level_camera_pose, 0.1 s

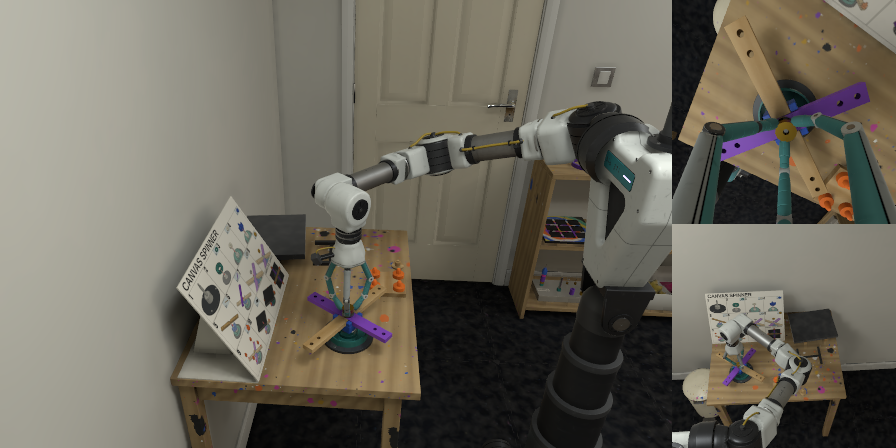R 26 807 982, 0 100 -1, 8 1 100, 23, tips 0 -15 199, 17 8 199, -17 11 199. Base. Camera 900, 0 50 87, 100 0 0
R507702496500600499508501600023t500500500i500500500m500500500 B500500500

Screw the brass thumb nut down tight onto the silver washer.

R506702496500600500564500577008t500510497i487496496m511489496
